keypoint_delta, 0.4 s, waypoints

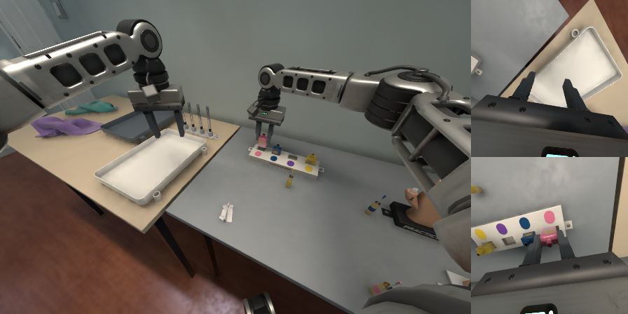R 104 327 488, 0 100 -1, -89 0 46, 30. L -185 235 380, 0 100 0, -99 0 -10, 56. Base. Head -16 41. Camera 407, 0 65 76, 100 0 0

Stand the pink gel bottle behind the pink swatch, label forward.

R500514512492500506509500496 L500500500 B500500500 E500500
